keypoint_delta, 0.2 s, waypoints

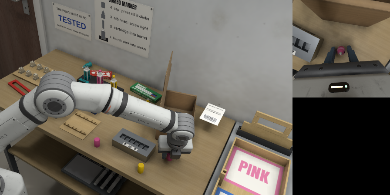R 159 799 665, -1 96 29, 100 0 4, 36. Base. Camera 819, 6 63 78, 100 -9 0

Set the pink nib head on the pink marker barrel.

R500500500535500501465500499 B499500500
